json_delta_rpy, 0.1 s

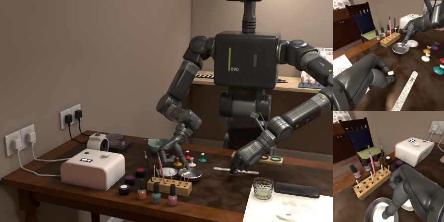R 616 -159 49, 53 33 -78, 53 -85 0, 46, tips -3 -22 116, 19 35 73, 6 44 74, -10 40 66, -21 39 59. L 503 56 44, -24 -45 -86, -88 47 0, 0, tips 15 -37 124, 16 -56 126, 6 -46 63, -10 -43 56, -22 -42 50. Base. Camera 1889 291 662, -90 -33 -28, -35 94 0

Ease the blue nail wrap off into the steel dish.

{"right": {"position": {"x": 0.5, "y": 1.1, "z": 0.4}, "rotation": {"roll": 0.3, "pitch": -0.6, "yaw": 0.0}, "grip": 0.49}, "left": {"position": {"x": -0.1, "y": 0.1, "z": -6.0}}}
